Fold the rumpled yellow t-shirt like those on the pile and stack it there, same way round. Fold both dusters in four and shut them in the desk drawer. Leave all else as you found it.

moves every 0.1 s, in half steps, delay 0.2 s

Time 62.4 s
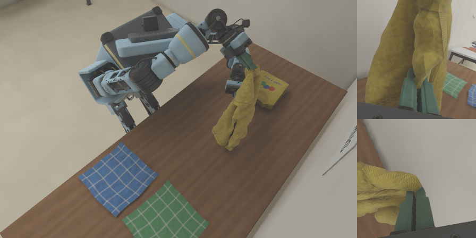C553 R577659422567556451533419451002e480666420 L577721435484500401401500516003e592721567

hold
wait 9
L500498500
hold
Le502494500
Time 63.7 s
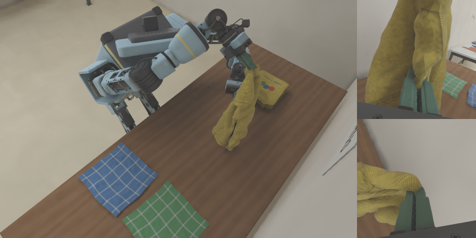C553 R577659422567556451533419451002e480666420 L577721435484500401401500516003e592721567

hold
Le500494498
Le500494500
Le500494500
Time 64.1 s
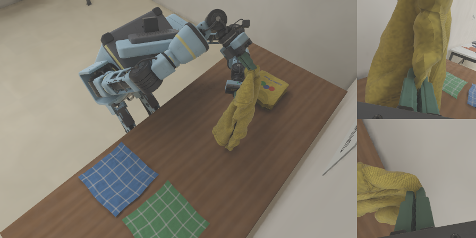C553 R577659422567556451532419451002e480666420 L577721435484500401401500516003e592720567

Le500494500
L498500500e500490498
Le500492498
Le500486498
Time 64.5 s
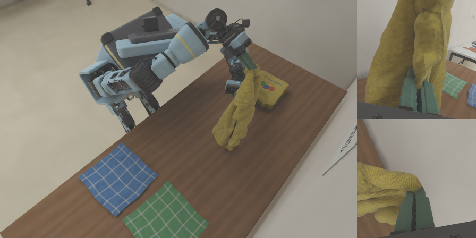C553 R577659422567556451533419451002e480666420 L577721435485500401401500515003e592718566

Le500478498
R498500500 L500496500500502498500e500464500
R497500497 L503488503506500493500e498448500
R494500492 L509480506512498486500
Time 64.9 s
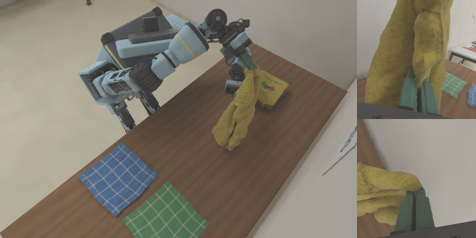C553 R576659422567556451533419451002e480666420 L577721435484500401401500516003e592713566

R490500489498500501500 L512476509515496481500
R488500491 L514470510516494477500
R486498490497500503500 L516464510518494476500
R485498486497500503500 L520460511521494474500
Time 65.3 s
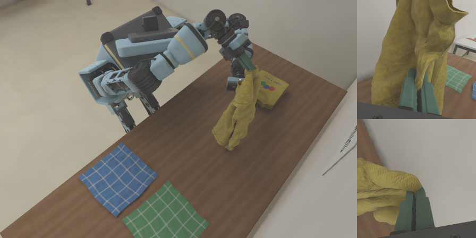C553 R575659421566556451533419452002e478666418 L579716437487510401401510514003e590696567

R486500488 L520462511519494474500
R488502489498500501500 L514464512518496476500e477456509
R486500488497500503500 L516464512518494476500e493496513
R486498488497500503500 L528460513519490474500e498502510
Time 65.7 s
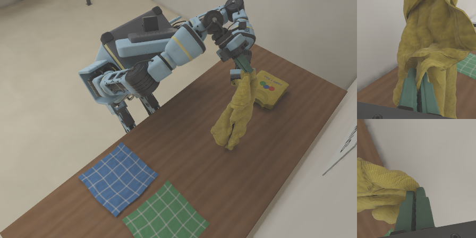C553 R572659418565557450535419453002e476666415 L583708439494525403404527513003e583679568

R486498488498500501500 L526456512519492472500e495492503
R485500486498500501500 L519458513521494472500e494486499
R483500484497500503500 L518456513521494472500e496488493
R483500486497500503500 L516454510519494472500e495484488
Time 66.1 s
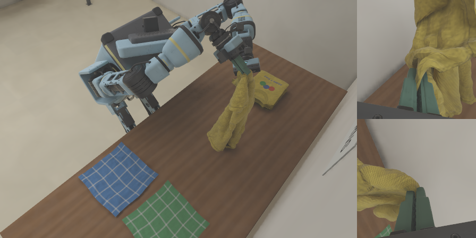C553 R569659416564557449536419455002e474666413 L588700442506540408411543513003e583678569

R481500483497500503500 L514454510519494472500e494482482
R480500479497500503500 L513450507521494472500e493480478
R479500478497500503500 L511450505521494472500e493478471
R479500478498500501500 L511448505521494472500e491476469
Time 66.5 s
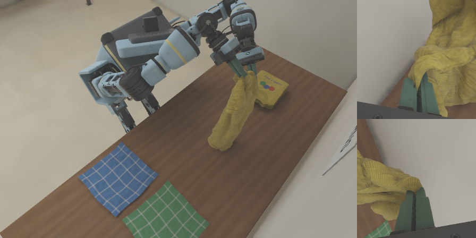C553 R565659412563557448538418456002e471666410 L591689445520550416421559517003e581675566

R478500480498500501500 L511448507519494472500e491478469
R477500478497500503500 L509448506519492472500e490478467
R478500480495500503500 L511448507521492472500e488476464
R479500478 L511446507521494472500e487476462
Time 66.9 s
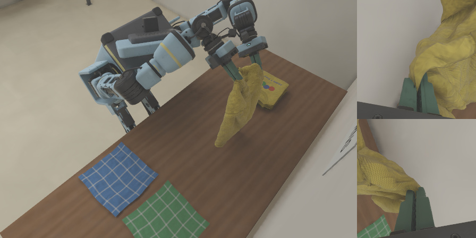C553 R560659407562558447540418458002e467667406 L593678446535557426434571524003e579670559

R479500478497500503500 L511446507519494472500e487478462
R477500478 L511446507519494472500e485480461
R480500483497500503500 L509452504518494476500e484482463
R485500486 L507462504515494481500e489486470
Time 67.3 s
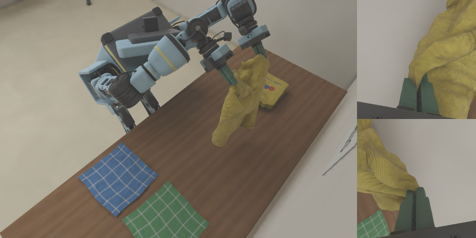C553 R555659402561557445541418460002e462667402 L596666448551559437448579532003e576665551

R490498491 L505474503510496486500e492490482
hold
hold
hold
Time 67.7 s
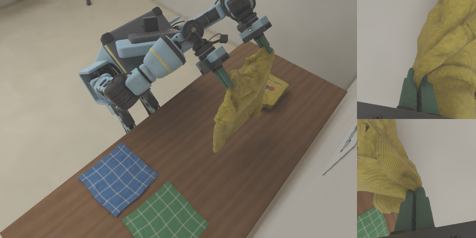C553 R552659400560558445542418461002e460668401 L597658448560558445457582539003e574663546

hold
hold
hold
hold
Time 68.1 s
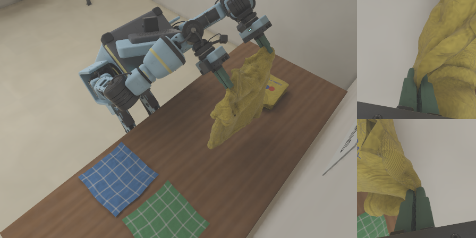C553 R552659400560558445542418461002e460667401 L597659449560558445457582539003e574663546

hold
hold
hold
hold
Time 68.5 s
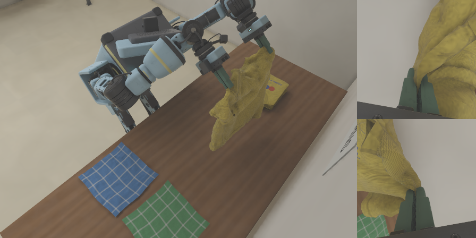C553 R552659400560558445542418461002e460667401 L597659449560558445457582539003e574663546

hold
hold
hold
hold
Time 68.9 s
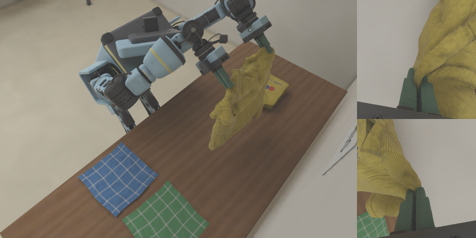C553 R552659400560558445542418461002e460667401 L597659449560558445457582539003e574663546

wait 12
R508504483498500500500 L510502486e506510485
R518508467 L522506470e512520468
R529514449 L532514452499500498500e516530452
R536516437499500498500 L539516442e515536440
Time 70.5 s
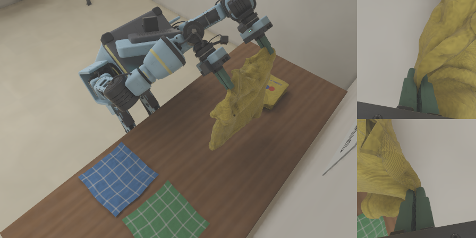C553 R555660395560557444542418461002e461668400 L600659444560558445457582538003e576665543

R539516431 L544518439499500498500e509536436
R537514433 L544516439
R537516433499500498500 L544516439497500497500
R537516433497500497500 L544516439
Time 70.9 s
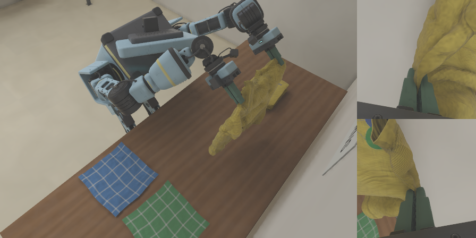C553 R562663382561556444541417462002e465673399 L609663432561557444458582538003e577671529

R539516433 L544516439
R539514433497500497500 L544516439499500496500
R539516433 L544516439497500495500
R536514435 L541516440
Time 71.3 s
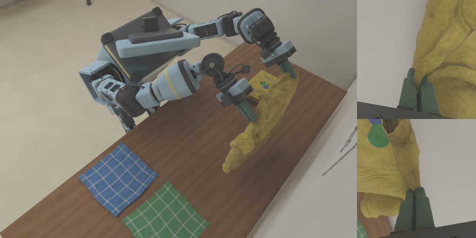C553 R571667367561555443540416463002e471677401 L618667419561555444459583537003e573674516

R529512447499500498500 L532510452497500497500
R521508464 L523506466
R511502482 L512502484
hold
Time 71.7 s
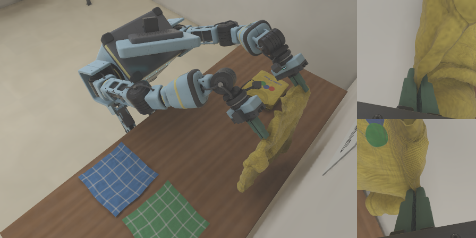C553 R577670355562554443539416464002e479678407 L626670408562553443460585536003e565677502

hold
hold
hold
hold
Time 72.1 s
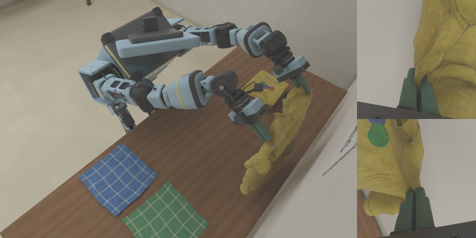C553 R578670355562553443539415464002e480678408 L626670408562553443460585536003e564677501

L500498500
hold
hold
hold
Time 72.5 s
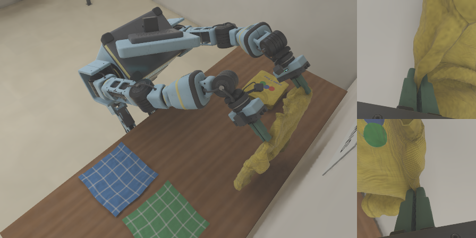C553 R577670355562553443539415464002e480678408 L626669408562553443460585536003e564677501

hold
hold
hold
hold
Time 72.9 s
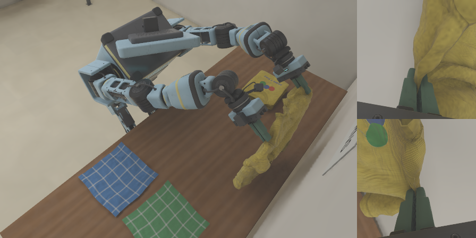C553 R577670355562553443539415464002e480678408 L626669408562553443460585536003e564677501

hold
hold
hold
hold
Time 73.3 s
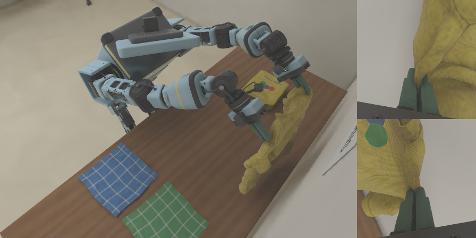C553 R578670355562553443539415464002e480678408 L626669408562553443460585536003e564677501

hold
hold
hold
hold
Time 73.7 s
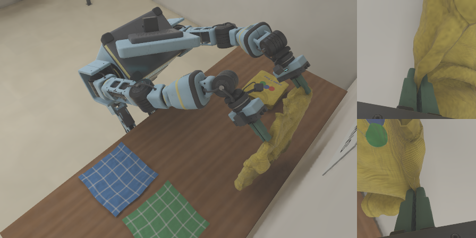C553 R578670355562553443539415464002e480678408 L626669408562553443460585536003e564677501

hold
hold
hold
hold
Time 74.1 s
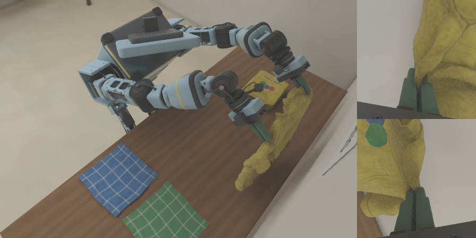C553 R578670355562553443539415464002e480678408 L626669408562553443460585536003e564677501

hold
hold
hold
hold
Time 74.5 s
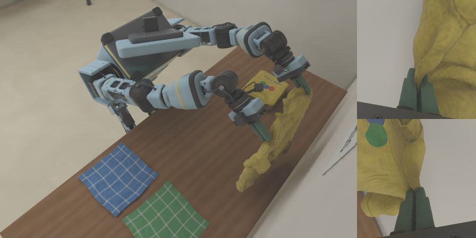C553 R578670355562553443539415464002e480678408 L626669408562553443460585536003e564677501

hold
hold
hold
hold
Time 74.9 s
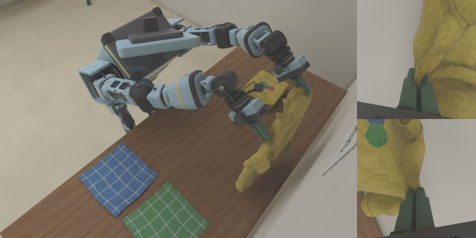C553 R578670355562553443539415464002e480678408 L626669408562553443460585536003e564677501

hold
R496518499500500502500 L499518504502500500500
R494540501501500502500 L498540508503500503500
R487562503505500505500e466524453 L495562511505500505500
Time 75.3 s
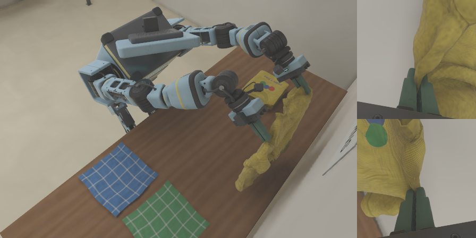C553 R577671355562553443539415464002e479679407 L626671408562554443460584536003e566677502

R479572511506500508500 L487572519506500508500
R468574523508500508500 L474572531508500508500
R461568534508500508500 L462568538508500508500
R455564541508500508500 L455564542508502508500
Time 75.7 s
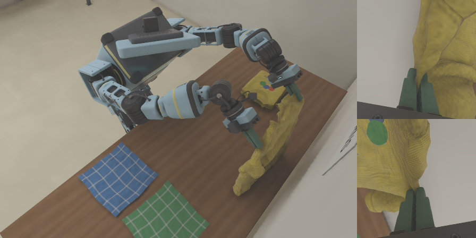C553 R573686358559559445543419460002e470686396 L623686412560559445456581540003e576683512

R453562542508500508500 L454562544508500510500
R453562542508500510500 L454562544510500511500
R453562542508500510500 L452562544510500509500
R453564542508500508500e463518476 L452562544508500508500
